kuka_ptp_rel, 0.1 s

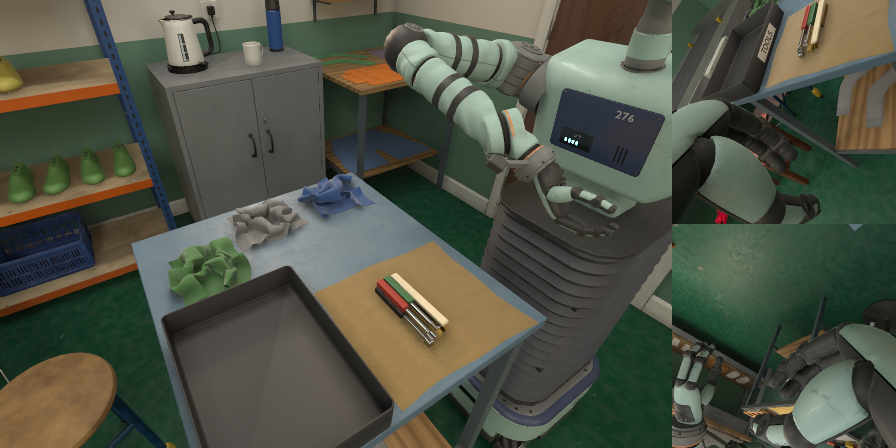R joints 108 43 -91 116 -50 8 -22, 379 162 255, 3 98 21, -26 21 -94, 24, tips 12 21 105, 18 57 105, 4 58 105. L joints -3 78 28 117 126 -88 1, 397 391 164, 0 0 -100, -70 71 0, 31, tips 13 -18 104, 17 -61 106, 4 -61 106. Torso joints 199. Base. Camera 933 328 576, -41 -68 -60, -85 53 -1

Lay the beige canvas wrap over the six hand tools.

R: PTP_REL {A1 -1.04, A2 0.98, A3 0.54, A4 -0.23, A5 11.65, A6 -8.71, A7 5.48}
R: GRIP(23.7)
L: PTP_REL {A1 0.00, A2 -0.11, A3 -0.17, A4 0.00, A5 -0.15, A6 0.06, A7 -0.08}
L: GRIP(30.8)
SET_torso({t1 0.9})
